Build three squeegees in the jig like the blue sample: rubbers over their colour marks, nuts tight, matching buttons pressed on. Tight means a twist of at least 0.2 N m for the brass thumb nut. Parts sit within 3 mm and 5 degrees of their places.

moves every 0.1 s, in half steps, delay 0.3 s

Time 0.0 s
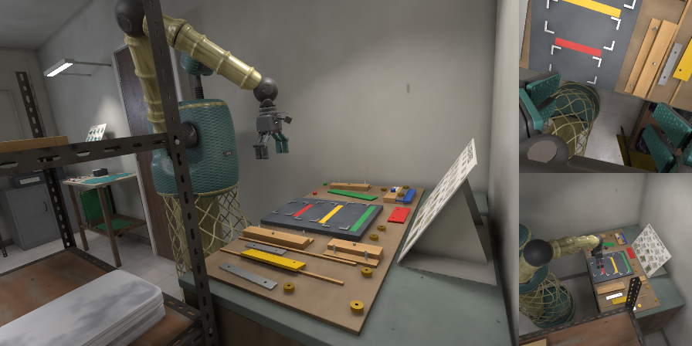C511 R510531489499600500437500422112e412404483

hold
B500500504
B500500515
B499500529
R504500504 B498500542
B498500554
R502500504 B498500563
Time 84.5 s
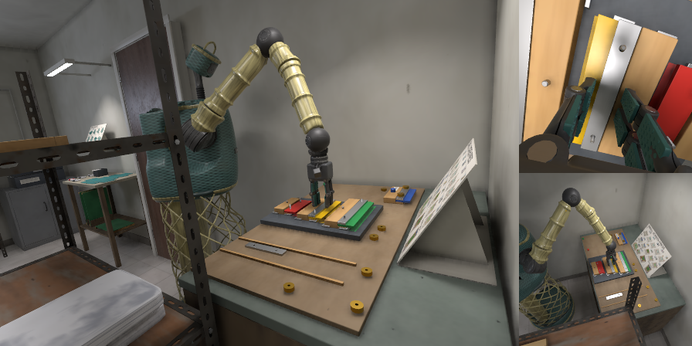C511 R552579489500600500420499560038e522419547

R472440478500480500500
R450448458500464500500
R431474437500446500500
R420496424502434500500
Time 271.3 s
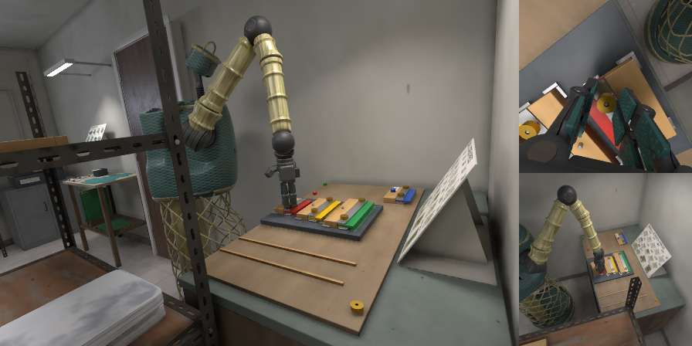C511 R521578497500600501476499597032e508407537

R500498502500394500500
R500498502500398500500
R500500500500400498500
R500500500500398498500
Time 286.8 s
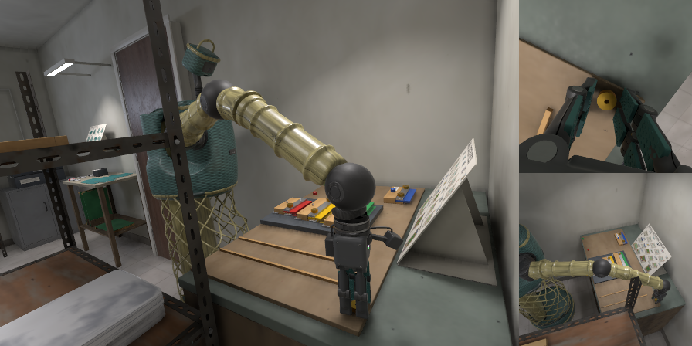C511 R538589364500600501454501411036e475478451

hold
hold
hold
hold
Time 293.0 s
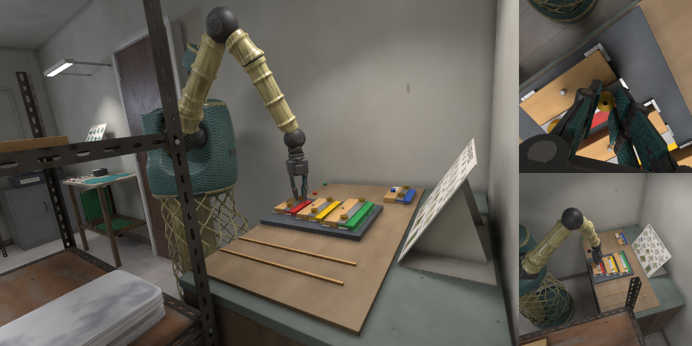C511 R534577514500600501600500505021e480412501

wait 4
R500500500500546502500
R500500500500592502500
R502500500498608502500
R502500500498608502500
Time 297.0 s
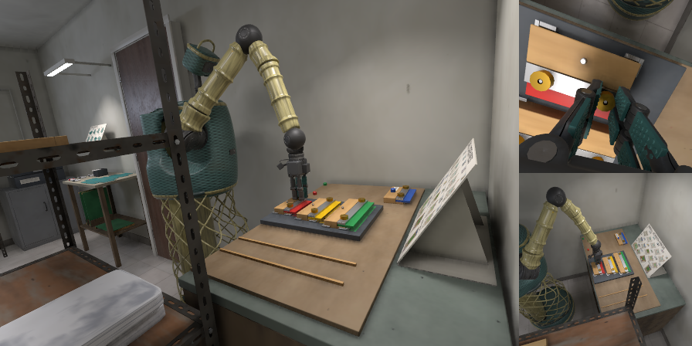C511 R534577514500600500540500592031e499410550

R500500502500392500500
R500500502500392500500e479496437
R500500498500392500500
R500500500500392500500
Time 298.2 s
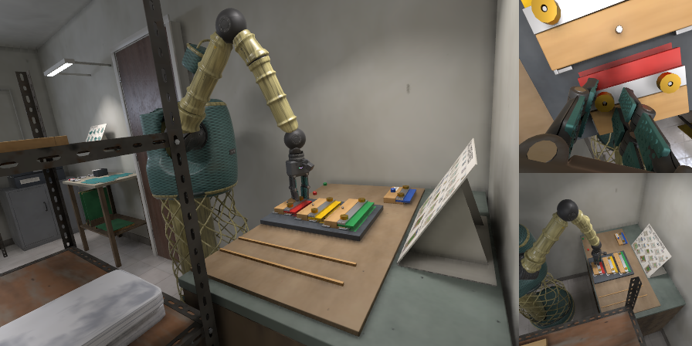C511 R534578514499600500413499450032e484410511

R500500500500392500500
R500500502500392500500e465536414
R500500502502392500500
R500500498502392500500
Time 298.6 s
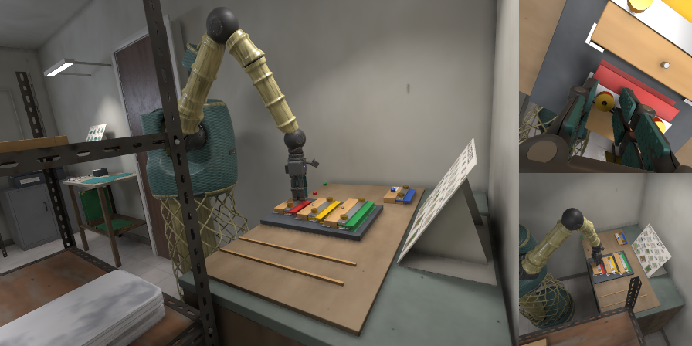C511 R534578514499600500478500402032e477415495

R500500500500392498500
R500500504500392498500e473542440
R500500502500392500500
R500500498500392500500e476542448
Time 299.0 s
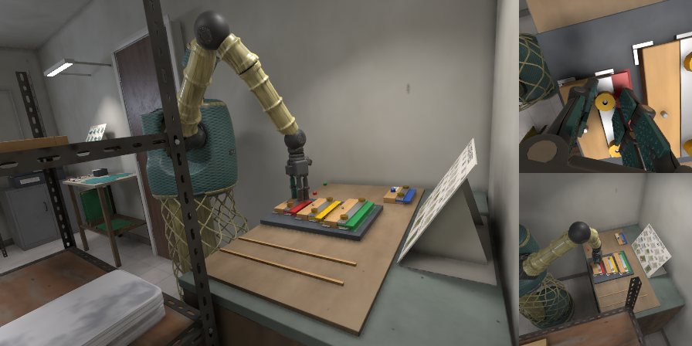C511 R534577513499600501558501418032e470424478

R498500500500400500500
R498500502500438500500e488524475
hold
R500500502500498500500
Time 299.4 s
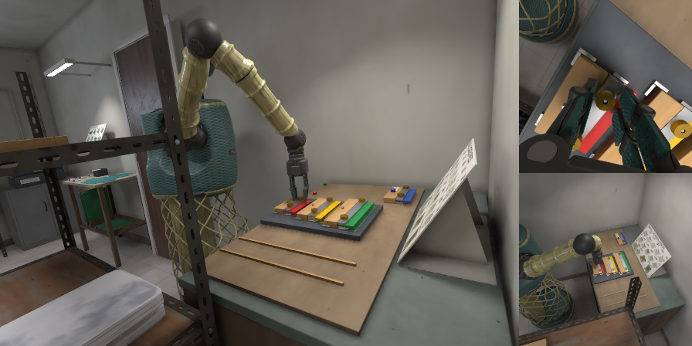C511 R534578514499600501599501487032e464433467

hold
R500500500500508500468
R500498500500546500500
R500498502500588500500e517468533
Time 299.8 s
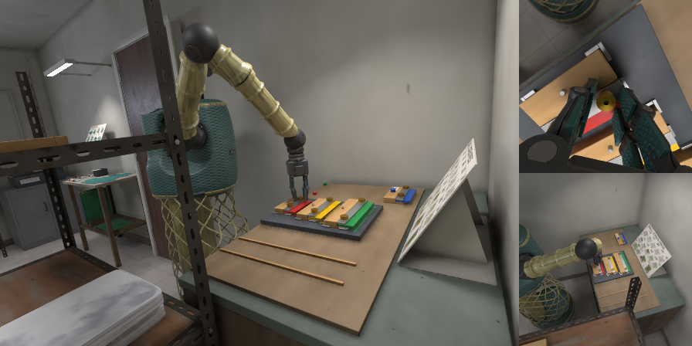C511 R534578514499600500600501505032e464434466

R500500500500606500500
R500498500500610500500e524458552
R500498500500608502500
R500498500500608502500e527458566
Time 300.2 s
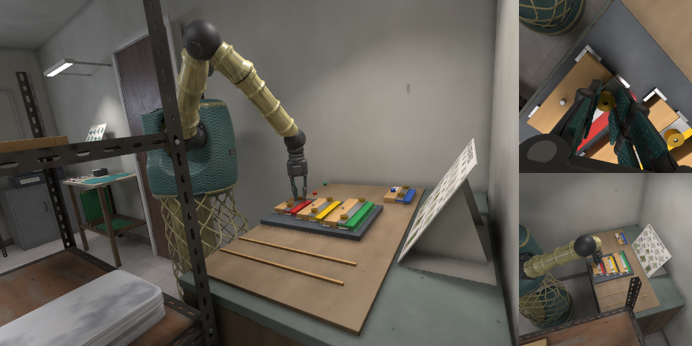C511 R534578514500600501592501461021e467428472

R500498500498610502500e530458572
R500498500498610502500
R500498500498608500500
R500498500498608500500e532466580
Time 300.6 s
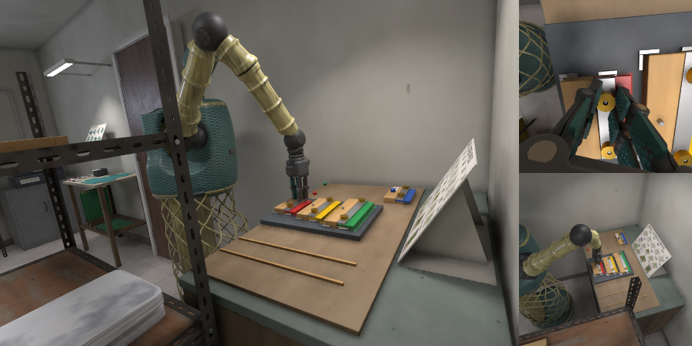C511 R534578514500600501533501406021e473420486

R500498500500608502500
R500498498500608502500
R500498498500610500500
R500498500498610500500
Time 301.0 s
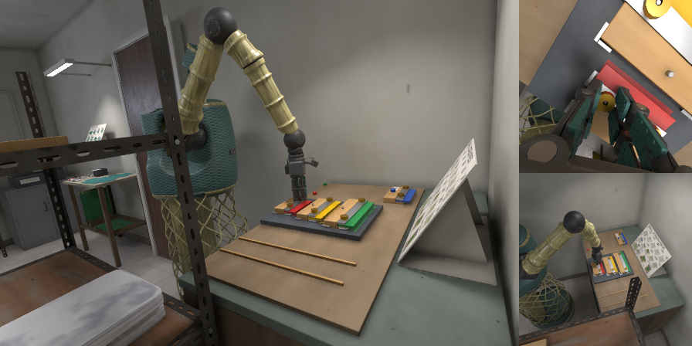C511 R534578514500600501453501412021e480413502

R500498500498608502500
R500500498498608502500e525492562
R500498498498608502500
R500498498500608500500
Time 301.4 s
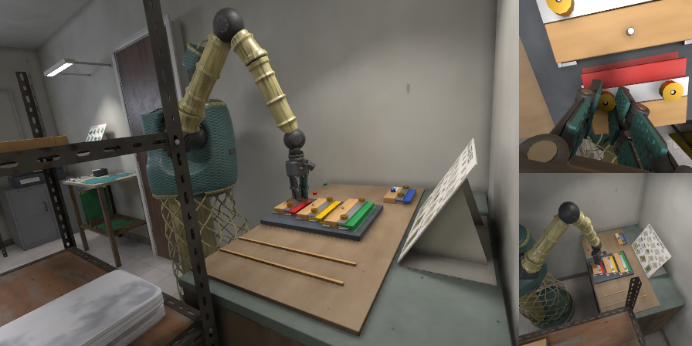C511 R534578514500600501403500476021e487409517

R500500498500608500500
R498500498498608500500
R498500498498608502500
R500500498498608502500e521504561
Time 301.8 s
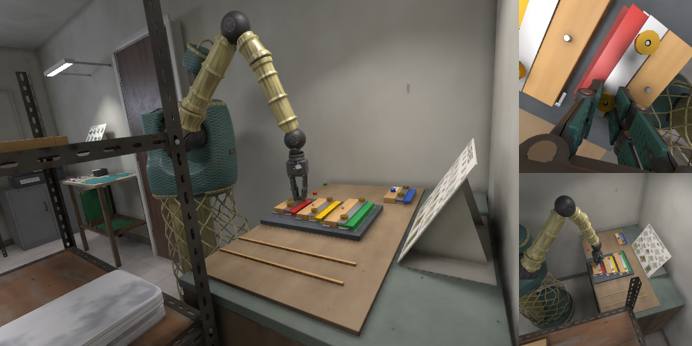C511 R534578514500600502417499556021e491408529

R498500500498608502500
R498498498498608500500
R498500498498608500500
R498500498500602500500
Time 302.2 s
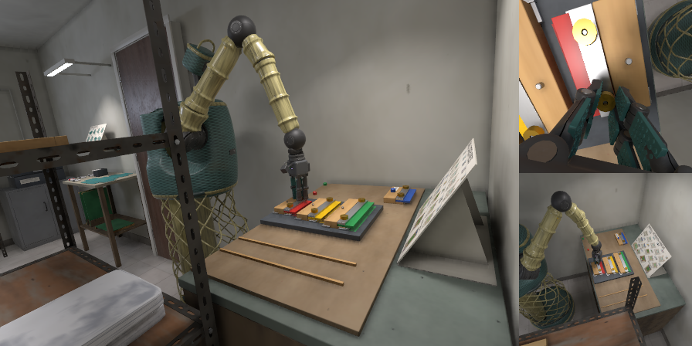C511 R534578514499600501485499599021e496409542

R498500498500562500500
R500500498498520502500
hold
hold
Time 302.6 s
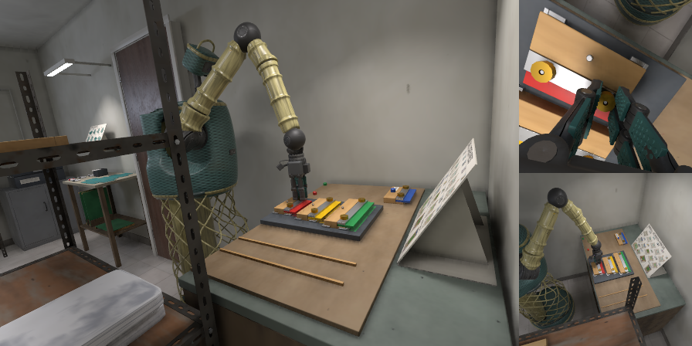C511 R534578514500600501558499582021e501411554

R500500500500500500500
hold
hold
hold
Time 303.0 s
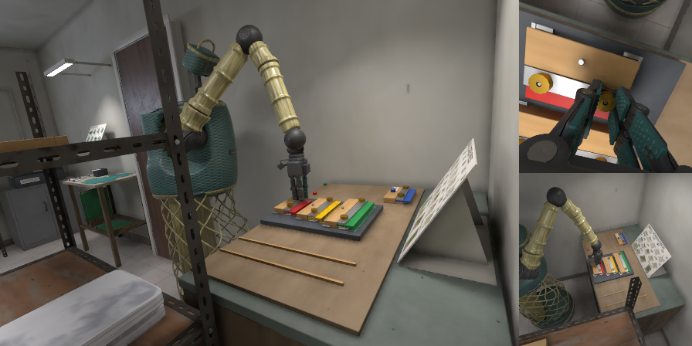C511 R534578514500600501561500579021e501412556

R500500500500500500500
hold
hold
hold
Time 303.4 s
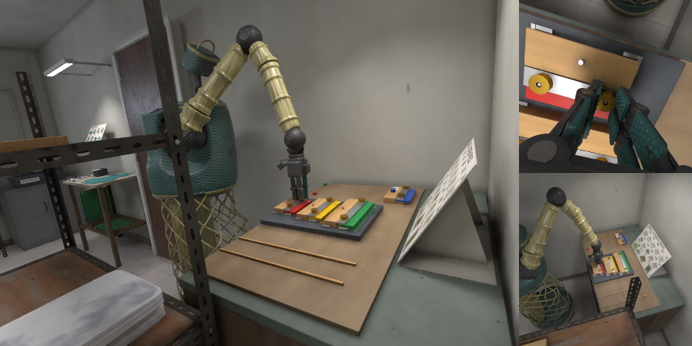C511 R534578514499600501562500578021e501412556

R500500500500490500511
R500500500500450500500
R498500500500408500500
R496500500500392500500
R498500500500390498500e474488426
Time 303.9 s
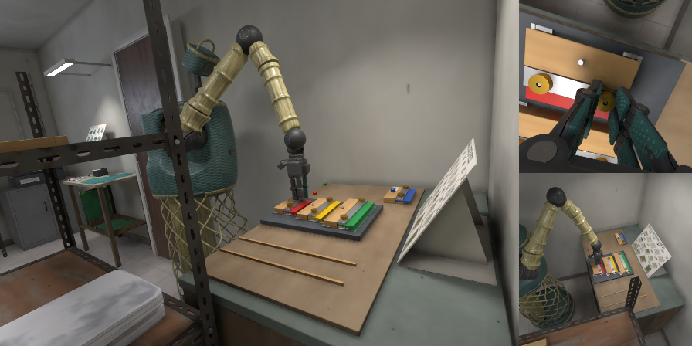C511 R534578514499600500556500583024e501411554

R500500502500390500500
R500500502500392500500
R500500502502392500500
R500498500500392500500e477498436
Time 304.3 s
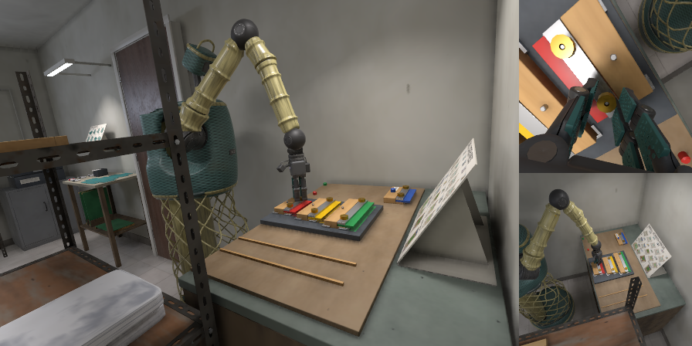C511 R534578514500600500479500598032e495409540

R500500500500392500500
R500500500500392500500
R500500500500392500500
R500500502500392500500
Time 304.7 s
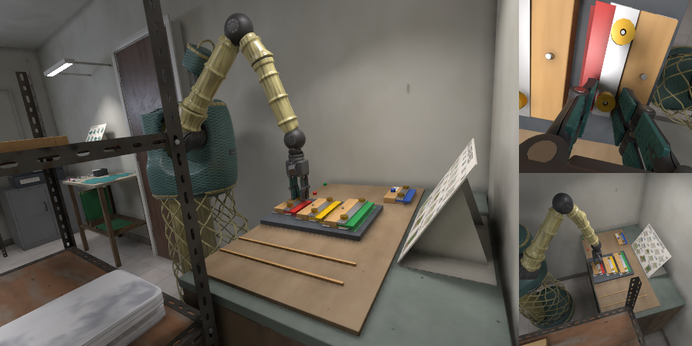C511 R534578514500600500413500550032e490408526

R500500500500392500500e475510436
R500500500500392500500
R500500500500392500500
R500500502500392500500e472520426
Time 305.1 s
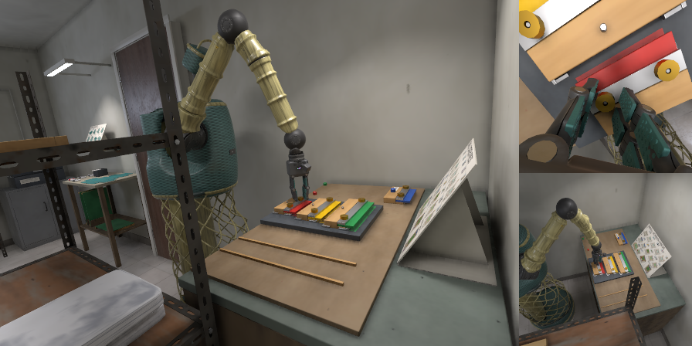C511 R534578514499600501405500469032e485410514

R500500502500394500500
R500500500500394500500
R500500500500392500500e465534418
R500500500500392498500
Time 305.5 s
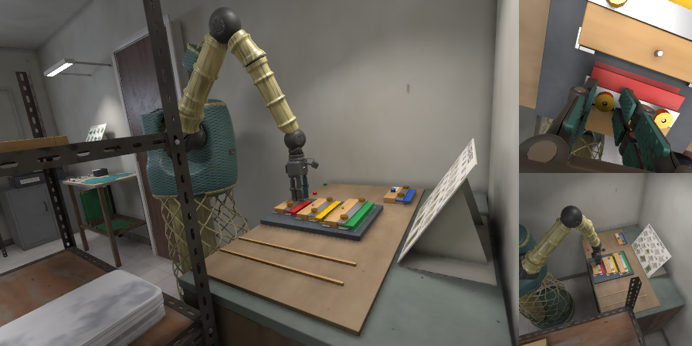C511 R534578514499600500459500409032e479414498

R500500500500392498500
R500498502500392500500e468544428
R500500502500392500500
R500500500500392500500e473546440
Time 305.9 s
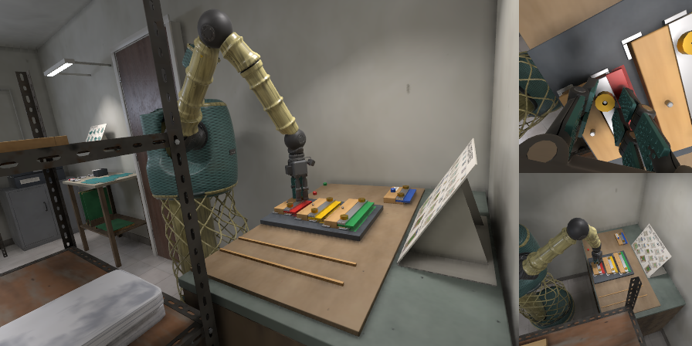C511 R534578514500600500539500408032e472422482

R500500500500392500500
R500500502500400500500
R500500502500438500500e488524475
R498500502500478500500
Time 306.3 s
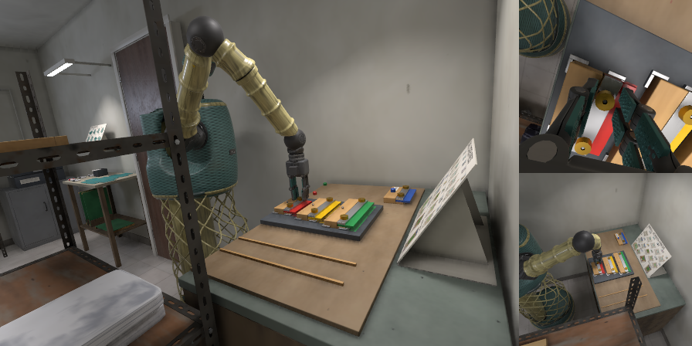C511 R534578514499600500594501467032e465432469

hold
hold
hold
hold
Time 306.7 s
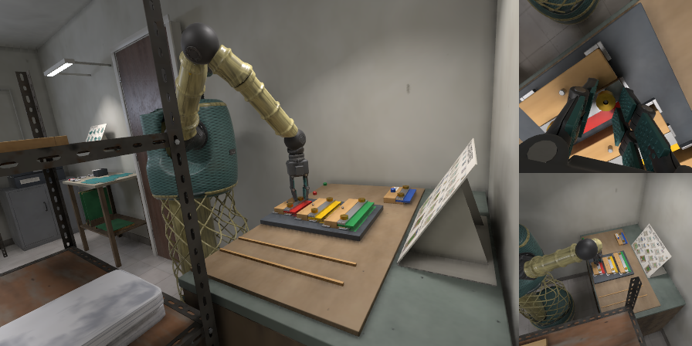C511 R534578514499600500600501505032e464435466

hold
R500498502
hold
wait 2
R500500502500546500468
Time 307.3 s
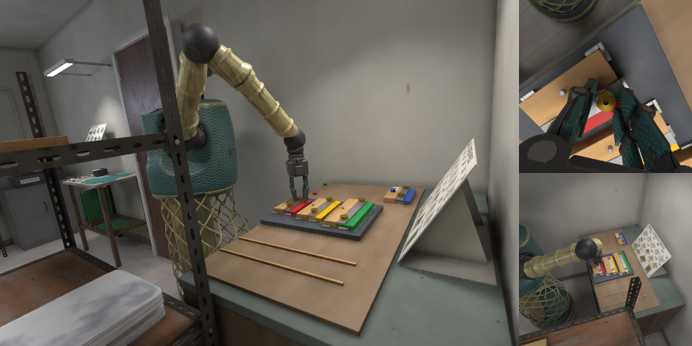C511 R534578514499600500600501505032e464435466

R500500502500592500500e517466537
R500498502500608500500
R500498502500608500500e522460550
R500498500500608502500
R500498500500610502500
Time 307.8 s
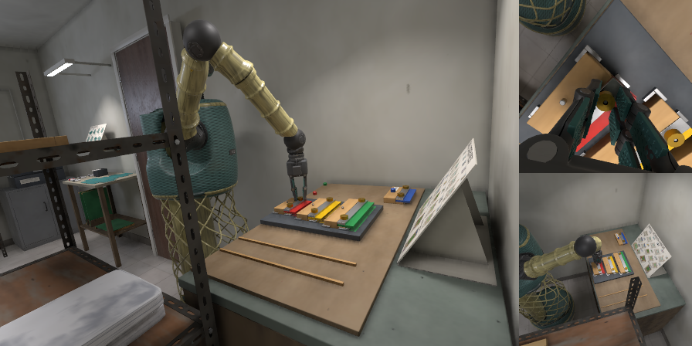C511 R534578514500600500592500461023e467429472

R500498500500610500500e530458570
R500498502500608500500
R500498500500608502500
R500498500500608502500e530468574
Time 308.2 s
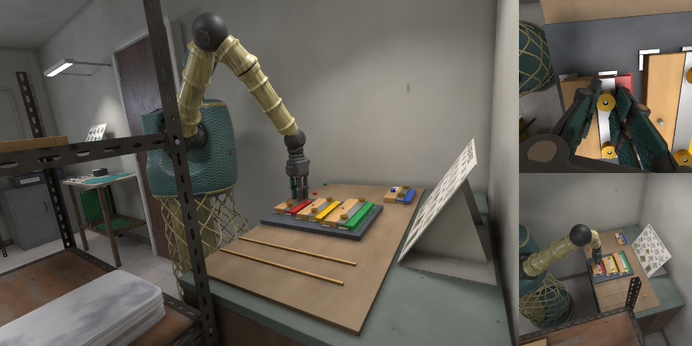C511 R534578514499600501533501406023e473420486

R500498500500608500500
R500498500500608500500
R500498500498608502500e528482570
R500498500498608502500
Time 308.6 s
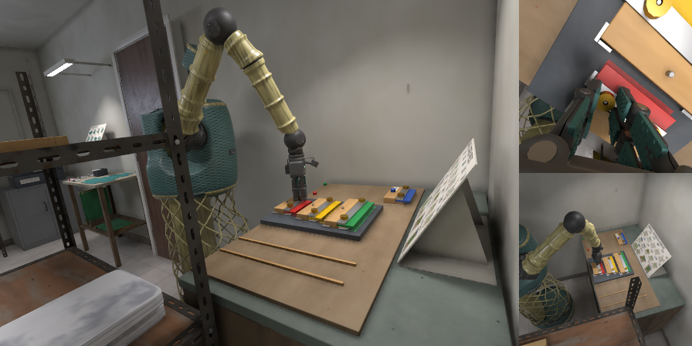C511 R534578514500600501453501412023e480412502

R500498500500608500500
R500498500500608500500
R500498500500608502500
R500498500500608502500e523494558
